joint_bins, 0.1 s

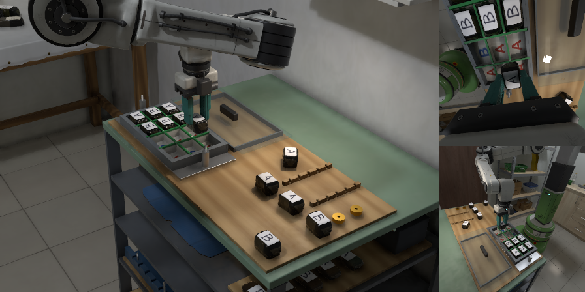R joints 15 74 -106 94 -107 76 -12, 693 261 112, 0 0 -100, 100 9 0, 36. Torso joints 494. Base. Camera 73 -993 871, 41 75 -52, 88 -47 1

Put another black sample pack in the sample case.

120 125 128 124 126 127 132 93 128 128 128 128
